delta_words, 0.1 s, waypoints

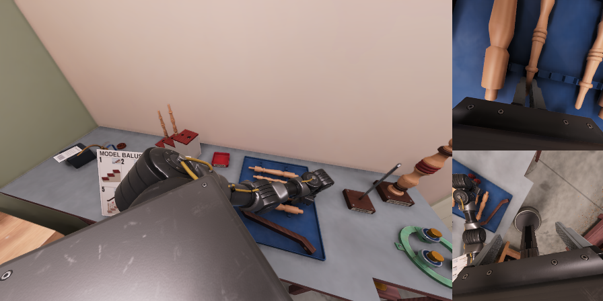R 395 193 20, 0 100 0, 50 0 -87, 110. L 359 735 411, -25 97 6, 25 0 97, 9. Base. Head 60 42. Camera 758, 0 67 74, 100 0 0

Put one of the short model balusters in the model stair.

R right 0 tipaway 0 L up 9 close 9 B500500500 E501500
